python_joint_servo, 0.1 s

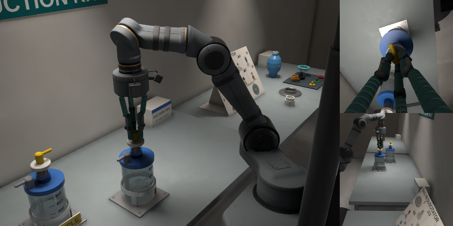R joints 39 -76 24 61 -40 118 -117, 481 128 243, -1 0 -100, -91 -41 1, 19. Torso joints 654. Camera -172 782 740, 56 -71 -42, -79 -61 -2
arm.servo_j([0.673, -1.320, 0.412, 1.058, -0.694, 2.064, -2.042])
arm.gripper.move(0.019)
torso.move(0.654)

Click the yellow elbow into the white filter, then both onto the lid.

arm.servo_j([0.676, -1.323, 0.413, 1.058, -0.692, 2.061, -2.011])
arm.gripper.move(0.000)
